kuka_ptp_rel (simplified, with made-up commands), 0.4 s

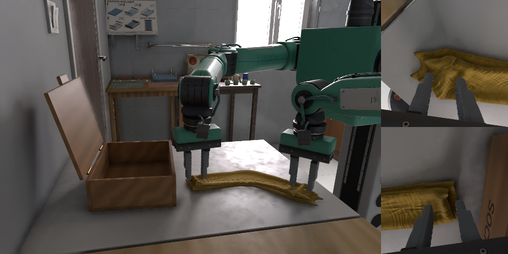R joints 89 -11 -97 50 -87 84 -28, 659 159 36, 0 -1 -100, 100 -1 0, 30. L joints 94 63 -105 130 85 -81 101, 431 274 32, -1 0 -100, 56 -83 -1, 30. Torso joints 516. Base. Camera 866 763 361, -29 -91 -30, -95 30 1

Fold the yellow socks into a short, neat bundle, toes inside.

R: PTP_REL {A1 5.56, A2 9.40, A3 2.80, A4 15.39, A5 2.45, A6 3.89, A7 5.83}
L: PTP_REL {A1 3.31, A2 4.18, A3 3.89, A4 3.41, A5 4.72, A6 -1.91, A7 -1.19}
